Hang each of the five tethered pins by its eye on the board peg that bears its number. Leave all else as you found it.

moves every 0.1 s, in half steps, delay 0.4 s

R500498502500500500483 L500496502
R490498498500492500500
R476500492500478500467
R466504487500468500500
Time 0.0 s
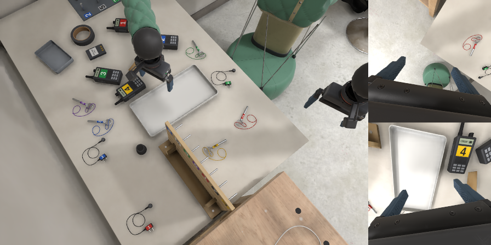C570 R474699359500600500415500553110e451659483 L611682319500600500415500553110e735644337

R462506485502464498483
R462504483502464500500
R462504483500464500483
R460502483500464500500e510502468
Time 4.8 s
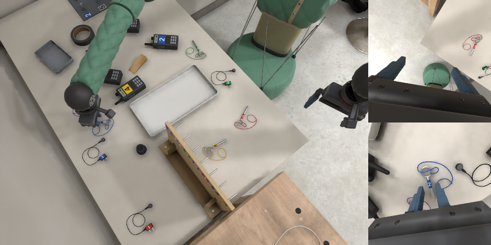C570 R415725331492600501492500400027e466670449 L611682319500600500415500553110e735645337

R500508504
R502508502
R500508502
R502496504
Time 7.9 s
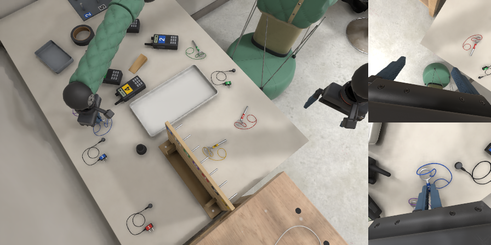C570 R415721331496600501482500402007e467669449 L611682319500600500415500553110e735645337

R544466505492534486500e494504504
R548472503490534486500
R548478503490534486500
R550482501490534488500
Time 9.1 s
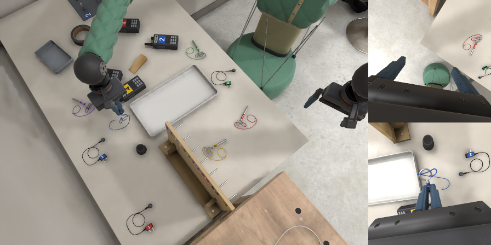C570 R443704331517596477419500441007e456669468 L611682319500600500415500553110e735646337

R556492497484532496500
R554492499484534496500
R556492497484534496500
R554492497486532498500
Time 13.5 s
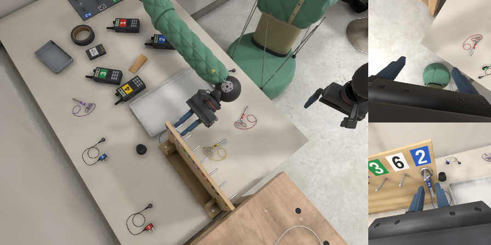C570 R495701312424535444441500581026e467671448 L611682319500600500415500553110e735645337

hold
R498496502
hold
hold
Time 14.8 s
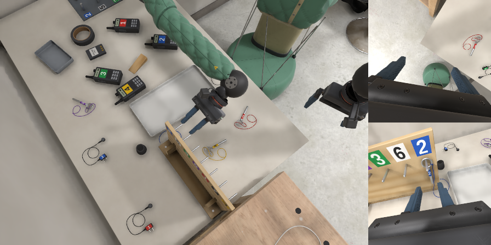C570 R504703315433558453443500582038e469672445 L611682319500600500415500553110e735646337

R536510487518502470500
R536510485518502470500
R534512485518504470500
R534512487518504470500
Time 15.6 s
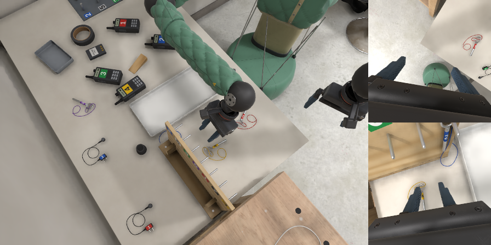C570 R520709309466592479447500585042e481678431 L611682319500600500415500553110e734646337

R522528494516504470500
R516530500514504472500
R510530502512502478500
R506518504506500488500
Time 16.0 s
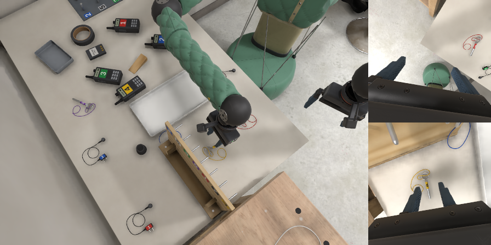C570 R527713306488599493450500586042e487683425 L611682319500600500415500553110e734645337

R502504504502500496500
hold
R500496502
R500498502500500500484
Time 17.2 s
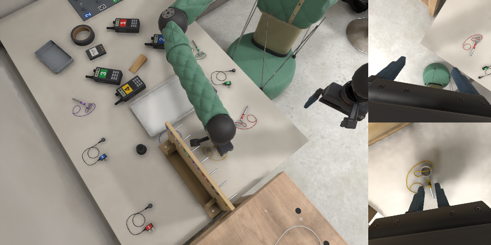C570 R531726306508600504452500588026e490693423 L611682319500600500415500553110e734645337

hold
hold
hold
hold
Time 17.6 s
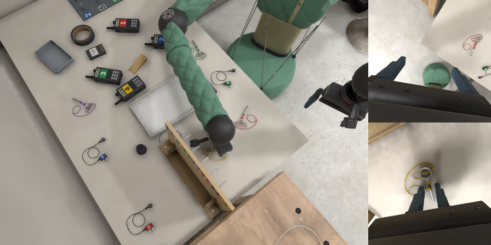C570 R531728306508600504452500588026e490694423 L611682319500600500415500553110e735645337

hold
R498474500494498508500
R498452494490498518500e508466488
R504440486486496524500e514454480
R510442476484496528500e522456476
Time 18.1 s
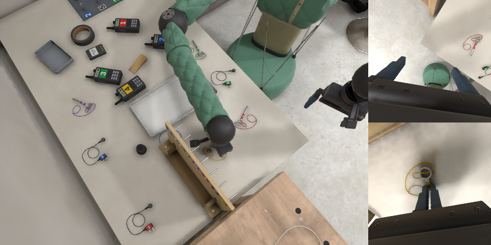C570 R531728306508600504452500588006e490694423 L611682319500600500415500553110e734645337

R515450466482496530500e528456472
R519458460482496530500
R523462458482496530500
R523462454482496530500
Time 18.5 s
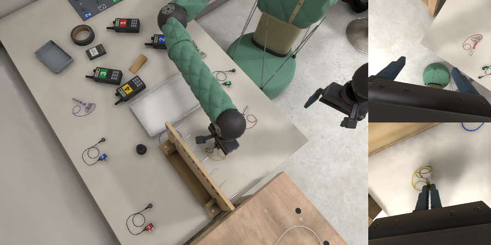C570 R532717302491599494450500587006e491684421 L611682319500600500415500553110e735645337

R525468452482494528500
R527470450482494528500
R527472452480496528500
R527470450480496530500e555474467
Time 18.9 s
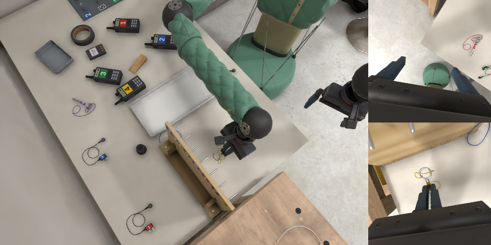C570 R536710294472594483448500585006e495677417 L611682318500600500415500553110e734645337

R525472450480496530500
R525472450480496528500
R517480462484496520500
R506490484492498510500
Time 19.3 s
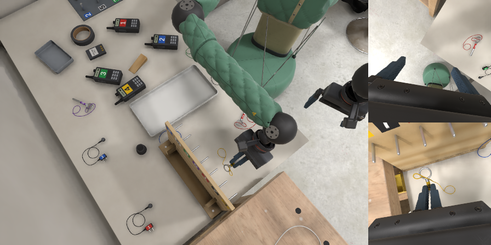C570 R542704281451581467444500583000e507668409 L611682319500600500415500553110e734645337

hold
hold
hold
hold
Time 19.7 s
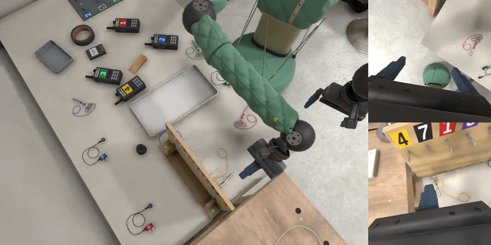C570 R546700272441569458443500582000e513665405 L611682318500600500415500553110e734645337

R496510506506498490510
R492522512514496480513
R488530514518494476500
R490532512518492476512
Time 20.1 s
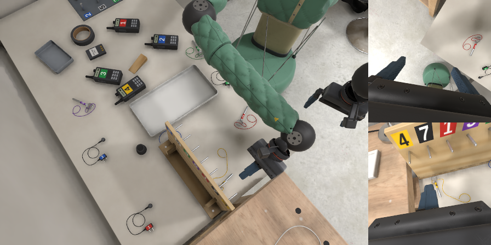C570 R546700272441569458442500582000e514665405 L611682319500600500415500553110e734645337

R490534510518492476500
R490534508518494476506
R490536506520494476500
R490538504520494476500e524528486
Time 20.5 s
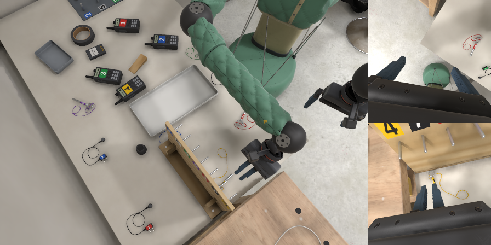C570 R544706274453580464440500580019e511669406 L611682319500600500415500553110e734645337

R492536502516494478500
R494528500514494482500
R498514502
R500502504502500498500
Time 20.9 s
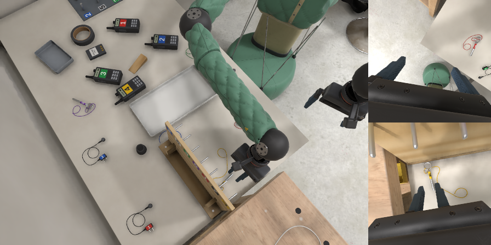C570 R542715275470592475435500576026e511676406 L611682319500600500415500553110e734645337

hold
hold
R494514496500500498489
R488530492
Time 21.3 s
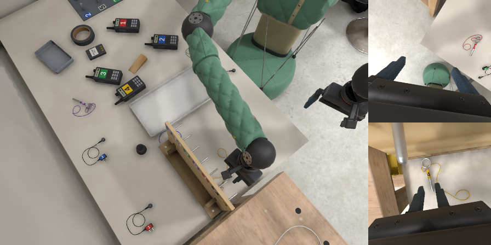C570 R541720275480596482433500575026e513679405 L611682319500600500415500553110e734646337

R488534494
R490524496
R494510498
R498500502
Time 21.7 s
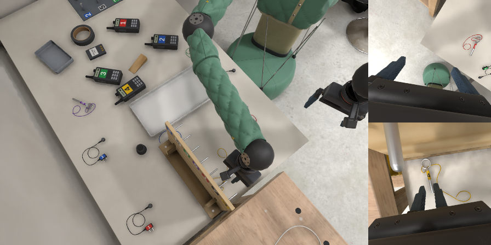C570 R540724273481597483433500575015e514681405 L611682319500600500415500553110e734646337

hold
R500496504500500500485
hold
hold
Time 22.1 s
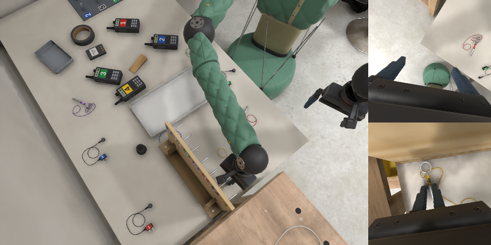C570 R538728272481597483433500575015e514683404 L611682319500600500415500553110e734646337

hold
hold
hold
hold
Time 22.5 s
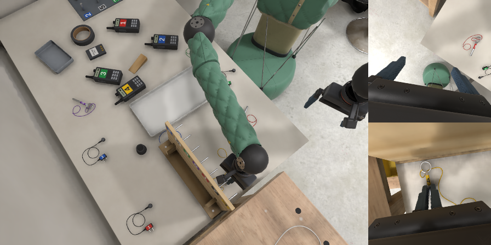C570 R538728272481597483433500575007e514683404 L611682319500600500415500553110e734646337

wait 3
R504474508492502510500
R510454510484502520500e494480504
R514444510480502524500e494474504 L500496504
R518446510478504524500e498472500
R520450508478504526500
R522456506478504526500
R528460506480502526500
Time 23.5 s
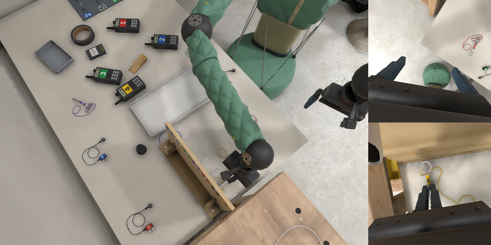C570 R539723273474594477434500575007e512680406 L611682318500600500415500553110e734646337

R530466506478502528500
R530470504478504528500
R526472500480504526500
R520468490480504526500e536482483
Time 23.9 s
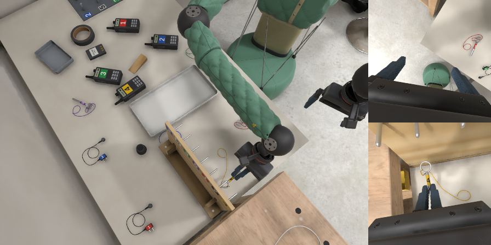C570 R544713275456582463436500577007e509673407 L611682318500600500415500553110e734645337

R512468482480504528500
R502470474480502528500
R488470470480502528500
R478480474482502524500
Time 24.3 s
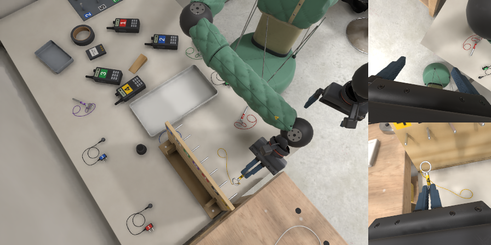C570 R550707275440564452438500578007e512669406 L611682319500600500415500553110e734645337

R474488478484502520500
R482492488490500512500
hold
hold
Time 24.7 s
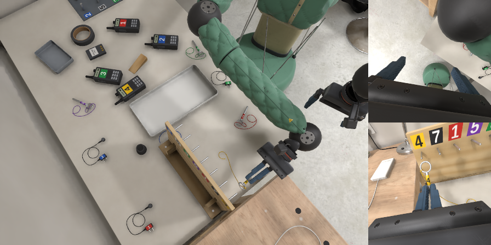C570 R551701269427542446440499580007e518664403 L611682318500600500415500553110e734646337

hold
hold
hold
hold
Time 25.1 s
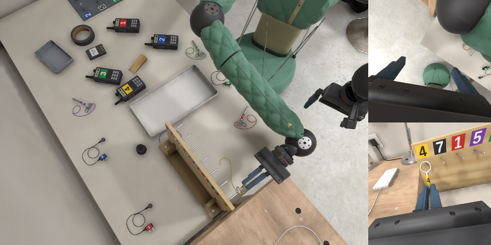C570 R547699265424531443440499580007e520664402 L611682318500600500415500553110e734646337

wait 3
R486500492e516514490
R474502482498502498500e520516488
R472504482e520518488
R472506484
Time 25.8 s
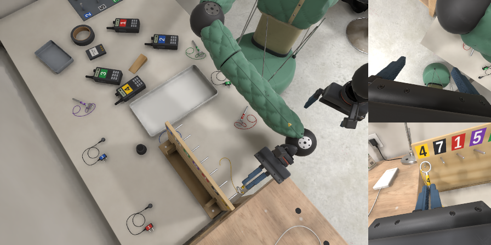C570 R547699265424531443440499580007e520664402 L611682319500600500415500553110e734646337

R476506488
R482508492500500500519
R492504498
hold
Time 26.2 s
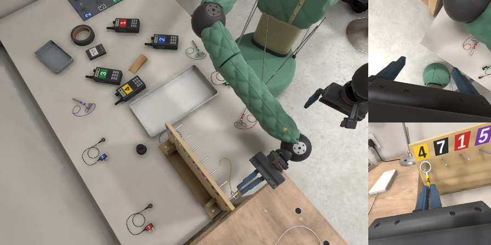C570 R542701261423531444441501581007e521666401 L611682318500600500415500553110e734646337

hold
hold
hold
hold
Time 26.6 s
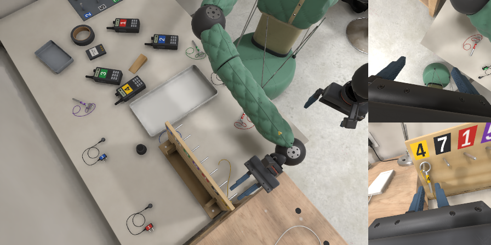C570 R539703259423531444441500581026e521667401 L611682319500600500415500553110e734645337

hold
hold
hold
hold
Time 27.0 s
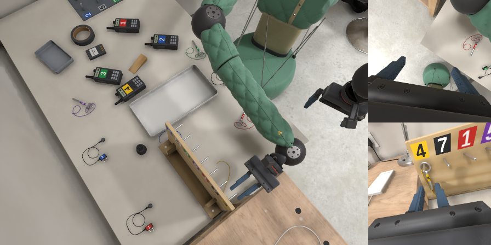C570 R539703259423531444441500581026e521667401 L611682319500600500415500553110e734645337

hold
hold
hold
hold
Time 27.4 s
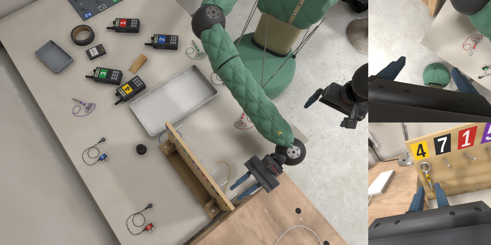C570 R539703259423531444441500581026e521667401 L611682319500600500415500553110e734645337

hold
R518496522506496492504
R535498543512492484508e484504506
R537498559516490478500e470502514
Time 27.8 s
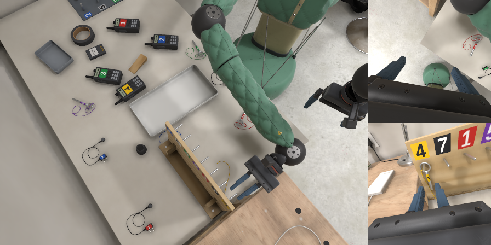C570 R539703259423531444441500581026e521667401 L611682319500600500415500553110e734645337

R531502566520490476509e460504523
R525506572522488474500e456512523
R523508572522488472504e454516527
R517508574524490474500e456516529
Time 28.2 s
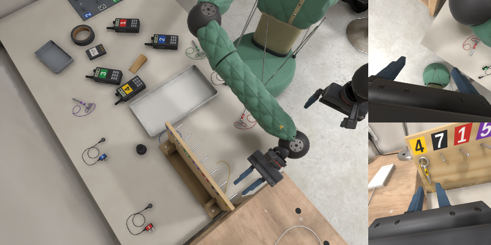C570 R544703265428541443438500578034e518666403 L611682319500600500415500553110e734645337

R515508576524490476500e460518527
R515506578526488474500
R513506578526488474500
R511508580526490476500
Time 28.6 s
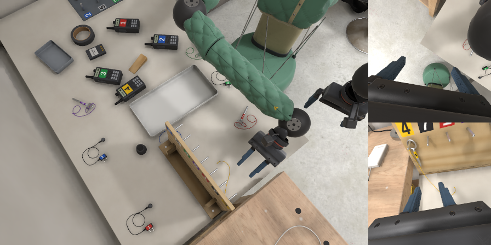C570 R550705280443562446431500573042e506665410 L611682319500600500415500553110e734645337

R511510578526490476500e468524525
R513508578528488476500
R513506578528488478500
R511510580530490478500
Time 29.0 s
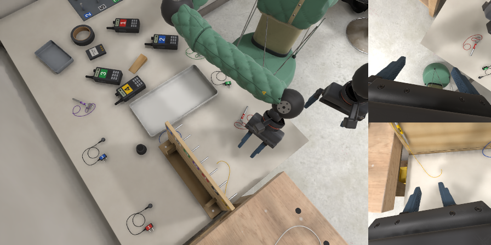C570 R552707297460580455425500566042e495668418 L611682319500600500415500553110e734646337

R511512578530490478500
R511514576530488480500e482528518
R509518572530488480500e486524514
R509520568530488480500e488534514
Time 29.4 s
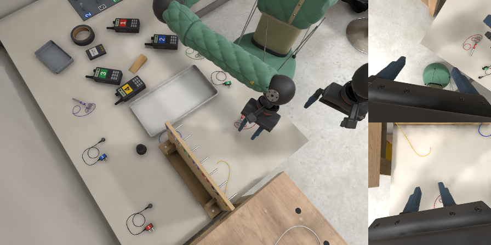C570 R555709313478593470420500560042e487672425 L611682319500600500415500553110e734646337

R509528560528490482500
R505534544524492486500
R504538526520492490500
R502520512512496494500
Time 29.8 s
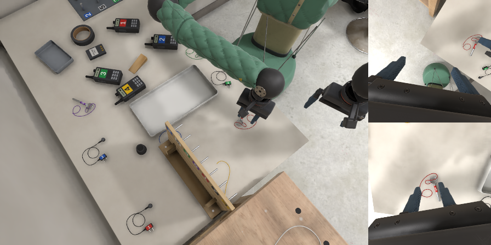C570 R557713329494599490415500552042e481677430 L611682319500600500415500553110e734646337

R502504506
hold
hold
R500512500500500500484
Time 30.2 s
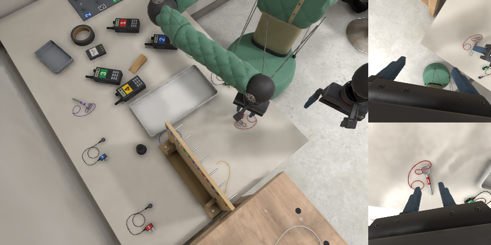C570 R558721337504600507412500547042e480685432 L611682318500600500415500553110e734645337

R502528500
R504532502
R502524502
R500512502
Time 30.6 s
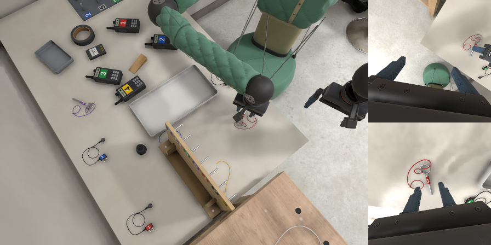C570 R559721337504600507412500547042e480685432 L611682319500600500415500553110e734645337

hold
hold
R500498502500500500474
hold
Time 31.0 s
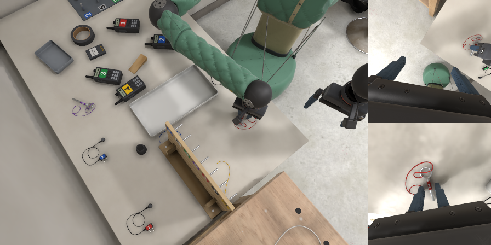C570 R559728337504600508412500547026e481689432 L611682318500600500415500553110e734645337

hold
R498496504
hold
hold
hold
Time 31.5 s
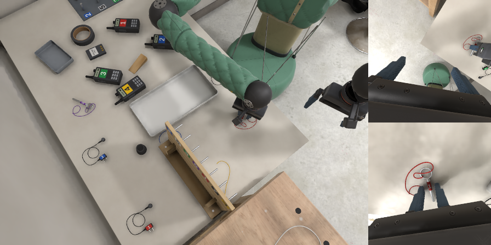C570 R559728337504600508412500547016e481689432 L611682319500600500415500553110e734645337

hold
R498472496492504504500
R494448488482508510500
R488438474474510514500
R483444462472512516500e504460492
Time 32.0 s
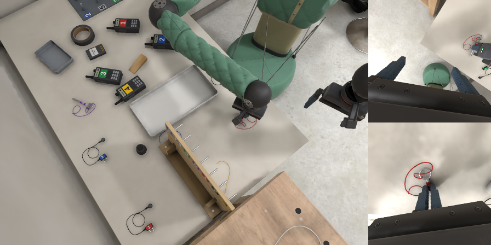C570 R559728337504600508412500547007e480689432 L611682319500600500415500553110e734645337

R479452450472514518500e510458486
R475458444472514520500
R473464442472514520500
R471466438470514520500
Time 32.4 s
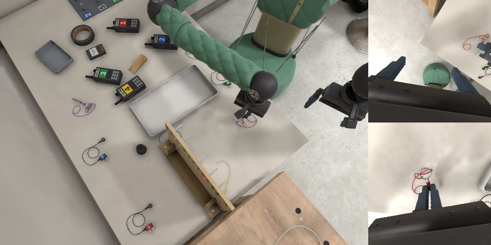C570 R557718332496600493415500552007e480684432 L611682319500600500415500553110e735645337

R471472438472512522500
R471470436474514524500e530476470
R469472434474514524500e530476472
R469474434474514524500e534484469
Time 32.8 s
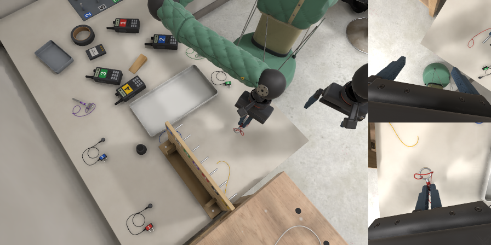C570 R551710319480595474421500562007e482675430 L611682318500600500415500553110e734646337

R467476435474514524500e537490467
R465472433474514526500e541488465
R465476435476514526500e543488467
R463476437478514526500
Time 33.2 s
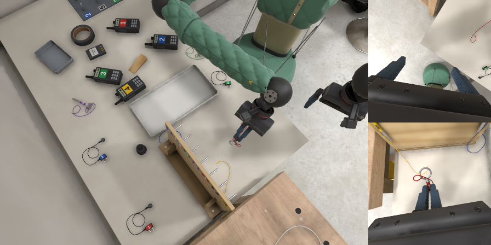C570 R544704302459581459429500570007e488668424 L611682319500600500415500553110e734646337

R463480449482510524500
R467488463486508518500
R478494484492504510500
R494496498
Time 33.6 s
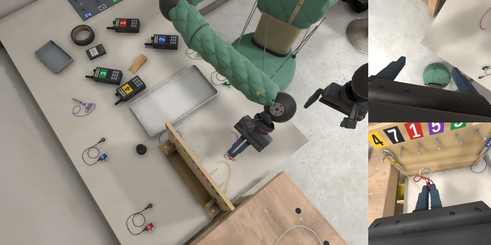C570 R537700289442566452436500577007e494664419 L611682319500600500415500553110e734646337

hold
hold
hold
hold
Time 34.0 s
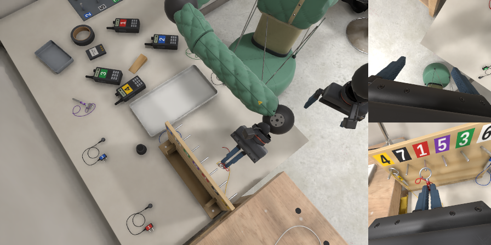C570 R532698282433555450440500580007e498663416 L611682318500600500415500553110e734646337

R500498502
R500500502
hold
hold
hold
